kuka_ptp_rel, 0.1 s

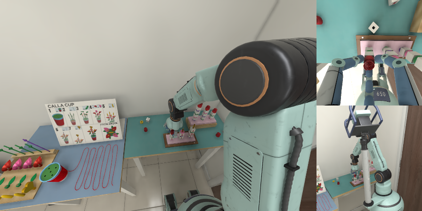R joints -9 18 121 -3 33 131, 387 60 916, 1 -1 -100, -50 -87 0, 29, tips 0 -23 146, 20 12 145, -19 11 145. Torso joints 272. Base. Camera 53 199 1523, 69 -9 -72, -13 -99 0

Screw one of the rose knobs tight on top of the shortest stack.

PTP_REL {A1 0.01, A2 0.20, A3 -0.38, A4 0.15, A5 0.58, A6 -11.78}
GRIP(31.2)
SET_thumb({thumb_x 0.0, thumb_y -1.3, thumb_z 0.0})
